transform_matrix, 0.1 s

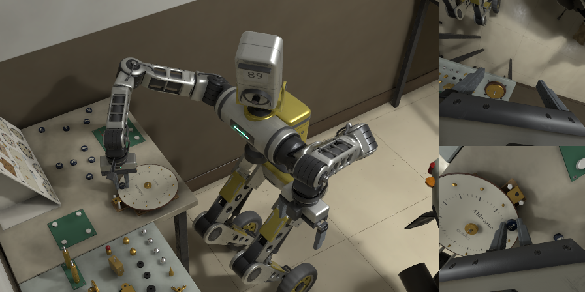R 482 -165 43, 0 0 -100, 87 -50 0, 22. L 325 466 333, 0 0 -100, 0 100 0, 110. Base. Camera 1021 1009 1469, -45 -55 -70, -78 62 1
right matrix: 0.501 0.866 -0.001 0.482 0.866 -0.501 -0.002 -0.165 -0.003 0.000 -1.000 0.043; gripper: 0.022
left matrix: -1.000 -0.002 0.002 0.325 -0.002 1.000 0.000 0.466 -0.002 0.000 -1.000 0.333; gripper: 0.110
base: 0.000 0.000 0.000

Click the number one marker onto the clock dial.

right matrix: 0.501 0.866 0.001 0.482 0.866 -0.501 0.001 -0.165 0.001 0.001 -1.000 0.045; gripper: 0.000
left matrix: -1.000 -0.002 0.002 0.325 -0.002 1.000 0.000 0.466 -0.002 0.000 -1.000 0.334
